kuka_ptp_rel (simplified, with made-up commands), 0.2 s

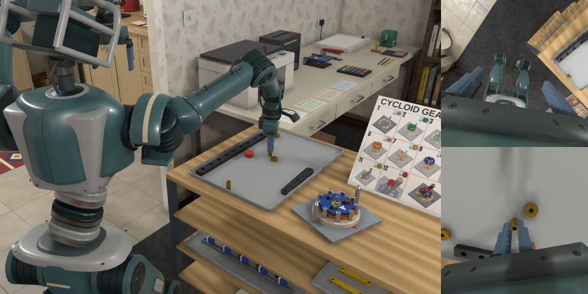R joints -60 139 13 70 -41 54 87, 512 -466 40, 0 -1 -100, -100 2 0, 13. L joints 137 19 -96 93 -45 97 -106, 351 28 372, 0 0 -100, 0 -100 0, 110. Torso joints 357. Base. Camera -868 -559 780, 86 17 -47, 19 -98 -1

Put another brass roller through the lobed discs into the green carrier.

R: PTP_REL {A1 0.21, A2 0.00, A3 -0.06, A4 0.09, A5 -0.01, A6 0.09, A7 0.03}
R: GRIP(0.2)
